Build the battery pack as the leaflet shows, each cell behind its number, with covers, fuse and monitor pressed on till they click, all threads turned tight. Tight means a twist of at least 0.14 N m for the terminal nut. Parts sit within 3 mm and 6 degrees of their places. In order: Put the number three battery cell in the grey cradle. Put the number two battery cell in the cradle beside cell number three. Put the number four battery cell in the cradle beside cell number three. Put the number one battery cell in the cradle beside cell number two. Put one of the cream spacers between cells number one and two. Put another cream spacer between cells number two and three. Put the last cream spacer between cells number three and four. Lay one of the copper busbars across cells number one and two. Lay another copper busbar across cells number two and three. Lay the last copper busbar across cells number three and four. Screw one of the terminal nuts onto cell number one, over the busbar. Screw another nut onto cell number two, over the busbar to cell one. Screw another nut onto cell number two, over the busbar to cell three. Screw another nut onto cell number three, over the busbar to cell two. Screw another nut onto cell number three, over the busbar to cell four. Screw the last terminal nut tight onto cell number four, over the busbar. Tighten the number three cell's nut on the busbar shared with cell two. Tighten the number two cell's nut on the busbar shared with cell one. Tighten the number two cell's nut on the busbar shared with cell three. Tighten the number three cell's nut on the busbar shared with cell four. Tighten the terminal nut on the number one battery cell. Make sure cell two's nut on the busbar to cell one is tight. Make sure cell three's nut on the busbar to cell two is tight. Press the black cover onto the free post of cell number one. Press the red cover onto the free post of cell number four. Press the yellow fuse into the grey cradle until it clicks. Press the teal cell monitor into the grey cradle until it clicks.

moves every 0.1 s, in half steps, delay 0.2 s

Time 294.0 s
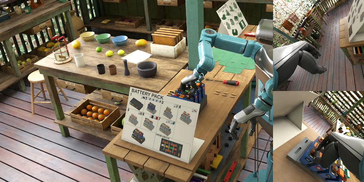C531 R543750642497600492414502551002t518534606i518557608m506545563e583695704 L578711499500600500599500513043t515482625i521424626m505424626e668690486

Rt500504498i501495497
Rt500501499i500498499
R501502498t500499500i500501500
Rt500498500i500502500
Rt500497500i500502500
R500500500t500499500i500502500
R500500500503500499500t500501500
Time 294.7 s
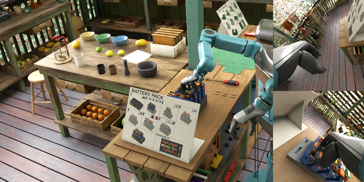C531 R543751642497600492414502551004t518532607i518558608m506545563e583695703 L578711499500600500599500513043t515482625i521424626m505424626e668690486

R499506497509504495500i500502500m500499504
R499510493514508494500m500500506
R508508497511508496500m500500506
R517502506m500500506
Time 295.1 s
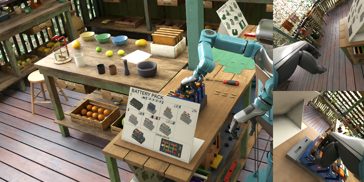C531 R543752642499600496415501553005t518533607i518560608m506544565e582695702 L578711499500600500599500513043t515482625i521424626m505424626e668690486

R505500516
R484500514
R470502492i500499499
R472502471e491494464
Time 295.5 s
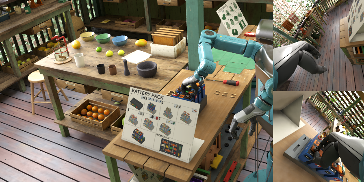C531 R544752643500600500416500555005t518533607i518561608m506544572e582695700 L578711499500600500599500513043t515482625i521424626m505424626e668690486

R489500463500500500500e491496464
R508500475t503503498e495496475
R527502504t501502499
R529496532m500500501
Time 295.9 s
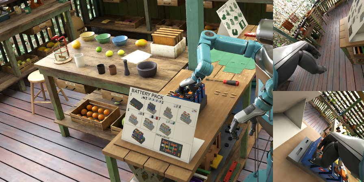C531 R541752638500600500416500555005t517532607i518560608m506544572e580694695 L578711499500600500599500513043t515482625i521424626m505424626e668690486

R508498538
R489502526
R474500494m500500501
R470502470
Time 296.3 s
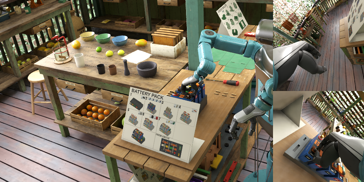C531 R544752643500600500416500555004t518534606i518561608m506544573e582694699 L578711499500600500599500513043t515482625i521424626m505424626e668690486

R489502463t501501500
R507500477
R527500504
R530498530
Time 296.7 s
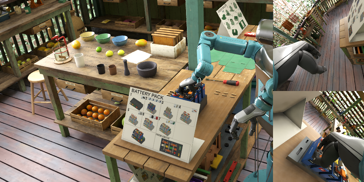C531 R541752638500600500416500555005t517533607i518561608m506544574e580695695 L578711499500600500599500513043t515482625i521424626m505424626e668690486

R509500536
R488502525i500497499e506498519
R472500493e497496487
R472500471
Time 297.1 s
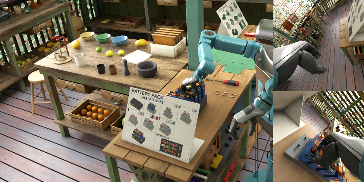C531 R544752643500600500416500555005t518533607i518561608m506544574e581695700 L578711499500600500599500513043t515482625i521424626m505424626e668690486

R491500464
R510500476t503504498
R527500504
R530500530t500501499
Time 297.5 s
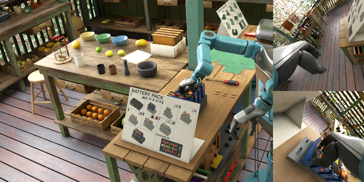C531 R541752638500600500416500555005t517532607i518561608m506544574e580695695 L578711499500600500599500513043t515482625i521424626m505424626e668690486

R508500538
R489500526t500499500
R472498493
R471502468
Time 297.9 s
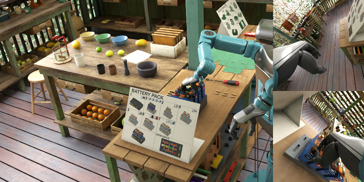C531 R544752643500600500416500555004t518534606i518561608m506544574e581695700 L578711499500600500599500513043t515482625i521424626m505424626e668690486

R487502462t502501500
R510502476t503502499e496494480
R528500507e505490512
R531498531t500501500
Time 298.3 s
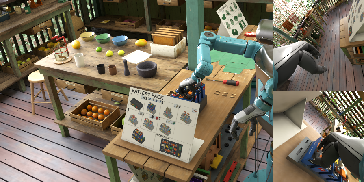C531 R541752638501600500416501555005t517532606i518561608m506544574e580695695 L578711499500600500599500513043t515482625i521424626m505424626e668690486

R508502538
R490502529
R473500496
R473502469
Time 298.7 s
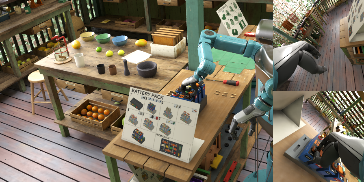C531 R544752643500600500416500555004t518533606i518561608m506544574e582694699 L578711499500600500599500513043t515482625i521424626m505424626e668690486

R490502462
R508502475t504502499
R526500506
R530498530
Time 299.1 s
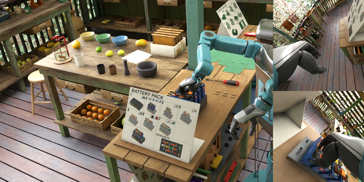C531 R541752638500600500416500555004t517533607i518561608m506544574e580695695 L578711499500600500599500513043t515482625i521424626m505424626e668690486

R511500537
R491500527
R471498495e497496487
R469502469t499500500e491494464
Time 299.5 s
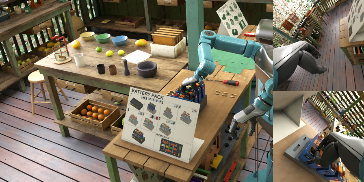C531 R544752643500600500416500555004t518533606i518561608m506544574e581695700 L578711499500600500599500513043t515482625i521424626m505424626e668690486

R489500463
R510502476t503503499
R527502504
R530500530t501500500
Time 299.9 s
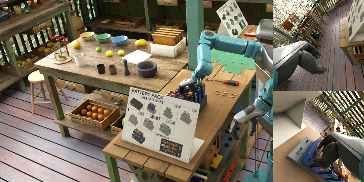C531 R541752638500600500416500555005t517533607i518561608m506544574e580694695 L578711499500600500599500513043t515482625i521424626m505424626e668690486

R510500538
R492502530
R473498496
R470502470t499500500
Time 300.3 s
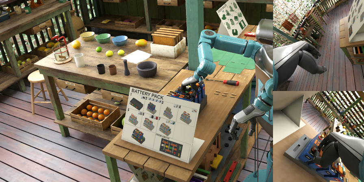C531 R544752643500600500416500555005t518533607i518561608m506544574e581694699 L578711499500600500599500513043t515482625i521424626m505424626e668690486

R489502463t501502499
R507502472t503503498
R514500485t501502499
Rt501500500
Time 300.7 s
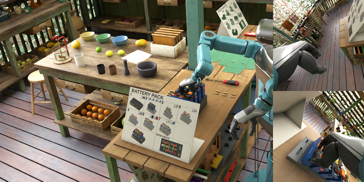C531 R541752638501600500416500555005t517533607i518561608m506544574e580695695 L578711499500600500599500513043t515482625i521424626m505424626e668689486

R503500499
hold
hold
hold
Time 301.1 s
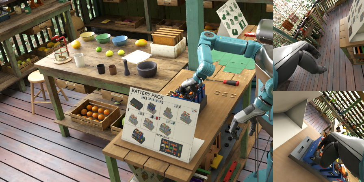C531 R542752637500600500416500555004t518533606i518561608m506544574e580695694 L578711499500600500599500513043t515482625i521424626m505424626e668689486

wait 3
R515500519
R522500536
R509502540e512492535
R493502541e508498524
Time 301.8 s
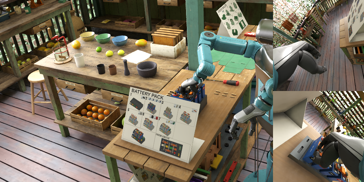C531 R543752638500600499416500555004t518533606i518561608m506544574e580695695 L578711499500600500599500513043t515482625i521424626m505424626e668690486

R483500521e500500500
R480500486i499501501
R489502468t499502499
R510504476
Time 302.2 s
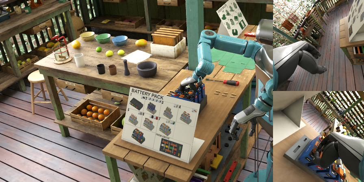C531 R542752642501600500416501554006t519531607i518560607m506544574e581694699 L578711499500600500599501513043t515482625i521424626m505424626e668690486

R528502507
R531498533
R510500538i500499499
R490502529i500495498
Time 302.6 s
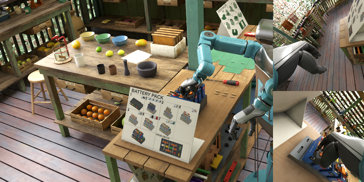C531 R543752638500600500416500555005t518533606i518562609m507544574e580694696 L578711499500600500599500513043t515482625i521424626m505424626e668690486

R473500496
R470502470i500499500
R490500462
R510500476
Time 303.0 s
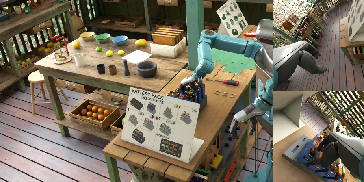C531 R542752643501600500416501555005t516532607i518560608m507544574e581695699 L578711499500600500599501513043t515482625i521424626m505424626e668690486

R528500507e505492509
R530500530
R510500538
R494502530i500496498
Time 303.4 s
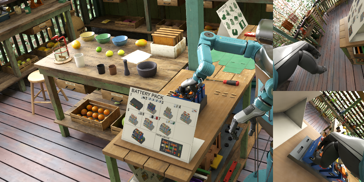C531 R543752638500600500416500555004t518533606i518561608m507544574e580695696 L578711499500600500599500513043t515482625i521424626m505424626e668689486

R473498496
R470502470
R489502463
R512502477t502503499
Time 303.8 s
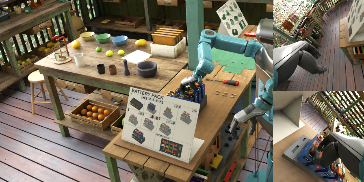C531 R542752643501600500416501555006t516532607i518561608m507544574e581695699 L578711499500600500599500513043t515482625i521424626m505424626e668689486

R529500505
R530498530
R510500538
R495502533e507496521
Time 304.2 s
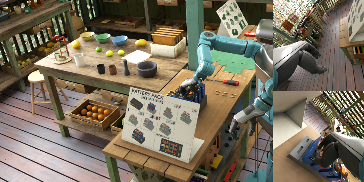C531 R543752638500600500416500555005t517533606i518562608m507544574e580695696 L578711499500600500599500513043t515482625i521424626m505424626e668689486

R475500497
R469502469
R489502463
R512500477t503503499
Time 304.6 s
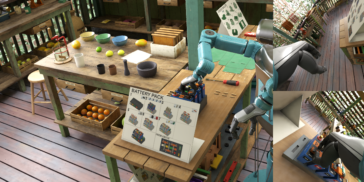C531 R542752643500600500416500555005t516532607i518561608m507544574e581695699 L578711499500600500599500513043t515482625i521424626m505424626e668690486

R529500505
R530498530
R510502538
R495504533t500499500
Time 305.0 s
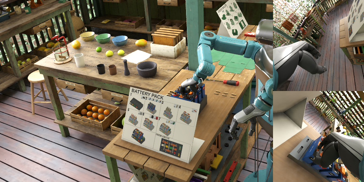C531 R543752638500600499416500555004t518534606i518562608m507544574e580695696 L578711499500600500599500513043t515482625i521424626m505424626e668690486

R475500497
R470500470t499500500
R489500463
R512500477e496494480
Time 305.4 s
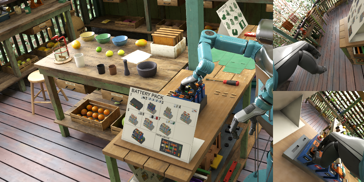C531 R542752643501600500416501555005t517532607i518561608m507544574e581695699 L578711499499600500599501513043t515482625i521424626m505424626e668690486

R529500505e505492509
R530498530e511492532
R510502538
R494504535
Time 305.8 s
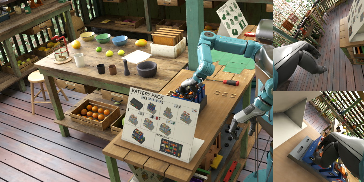C531 R543752638500600499416500555005t517533606i518562608m507544574e580694696 L578711499500600500599500513043t515482625i521424626m505424626e668689486

R476500499i500497499
R470502470i500499500
R488502461
R509500473t504502499
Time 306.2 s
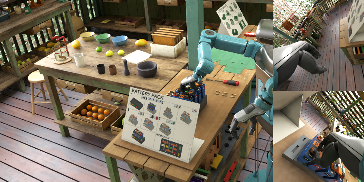C531 R542752643501600500416501555005t516532607i518561608m507544574e581695699 L578710500499600500599501513043t515482625i521424626m505424626e668690486

R529500505
R530498530
R510500538
R493502537
